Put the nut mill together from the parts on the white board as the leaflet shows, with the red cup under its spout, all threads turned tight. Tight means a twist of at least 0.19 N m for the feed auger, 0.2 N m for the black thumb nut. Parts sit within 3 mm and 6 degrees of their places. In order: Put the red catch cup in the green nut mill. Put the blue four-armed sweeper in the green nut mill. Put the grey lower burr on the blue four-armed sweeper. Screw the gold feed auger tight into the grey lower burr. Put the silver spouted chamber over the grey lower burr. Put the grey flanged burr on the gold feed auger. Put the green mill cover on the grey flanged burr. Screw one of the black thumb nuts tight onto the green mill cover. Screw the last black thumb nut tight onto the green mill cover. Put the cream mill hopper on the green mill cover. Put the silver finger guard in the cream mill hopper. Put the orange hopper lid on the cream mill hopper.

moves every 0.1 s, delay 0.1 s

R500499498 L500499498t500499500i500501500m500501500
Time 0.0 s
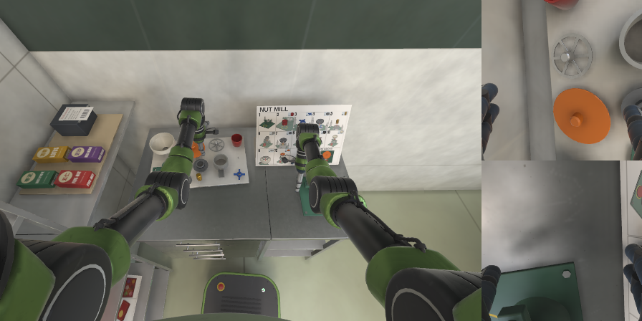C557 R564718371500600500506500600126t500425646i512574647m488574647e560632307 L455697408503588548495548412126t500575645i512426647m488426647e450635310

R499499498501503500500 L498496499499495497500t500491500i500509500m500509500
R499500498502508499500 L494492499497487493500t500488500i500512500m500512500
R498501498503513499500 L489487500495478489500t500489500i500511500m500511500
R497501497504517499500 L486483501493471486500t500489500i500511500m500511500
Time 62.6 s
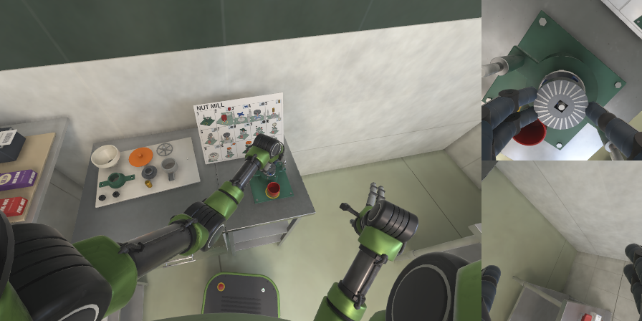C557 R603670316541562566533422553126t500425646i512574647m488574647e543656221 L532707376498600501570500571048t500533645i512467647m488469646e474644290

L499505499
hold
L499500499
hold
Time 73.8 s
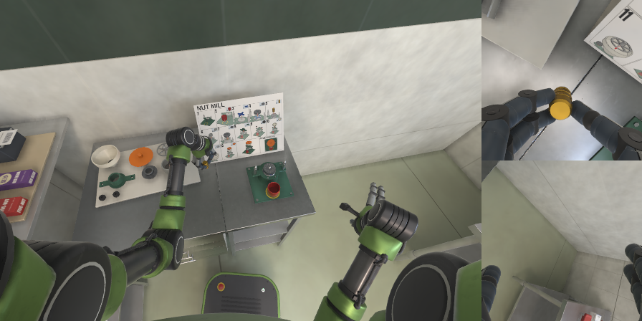C557 R603670316542562566533422553126t500425646i512574647m488574647e544656221 L463697374497600499574503567013t500516645i512485647m488488646e447655277

L564488511
L564488511501500500500
L565489511
L565490511500500501500
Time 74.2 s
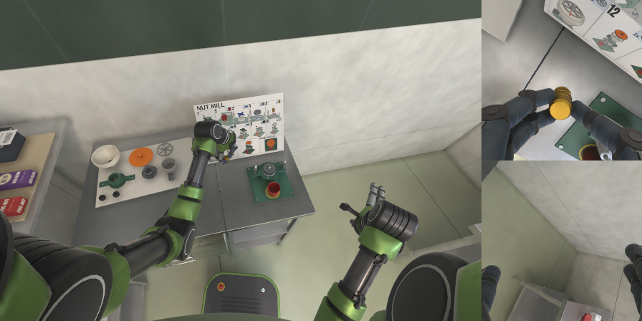C557 R603670316542562566533422553126t500425646i512574647m488574647e544656221 L486693379497600499574503567013t500516645i512485647m488488646e454652284

L565491509
L564492507
L563497501
L561502495
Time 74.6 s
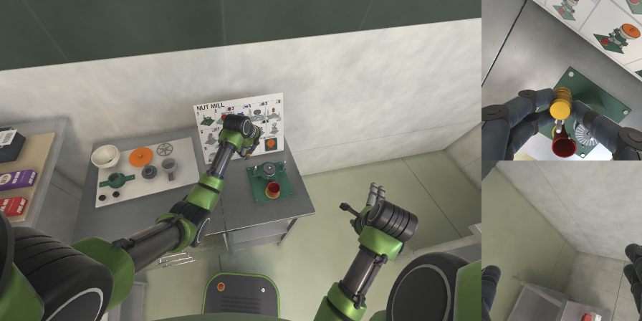C557 R603670316542562566533422553126t500425646i512574647m488574647e543656221 L510691383496600499574504567013t500516645i512485647m488488646e464646292

L553507487
L543511482
L531512481500500500500
L522510484
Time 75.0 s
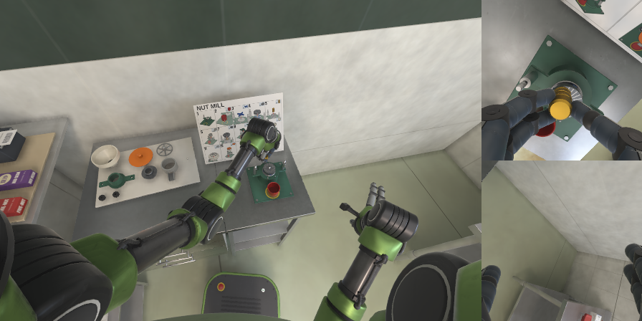C557 R603670316541562566533422553126t500425646i512574647m488574647e543656221 L528694379496600499574504567013t500516645i512485647m488488646e472643294

L512506490
L505502495t500487495i500514494
hold
hold
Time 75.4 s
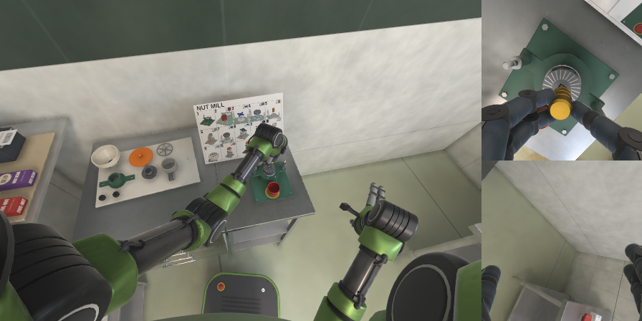C557 R603670316541562566533422553126t500425646i512574647m488574647e543656221 L533696376495600499574504567013t500516645i512485647m488488646e475643292

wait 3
L498499499
hold
hold
L498498499
hold
hold
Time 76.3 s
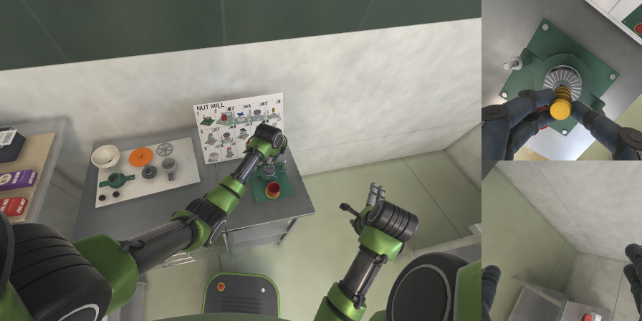C557 R603670316541562566533422553126t500425646i512574647m488574647e543656221 L533696376496600499574504567013t500516645i512485647m488488646e475643292

hold
L499500499
L500501499500499500500
L500504499
L500506499
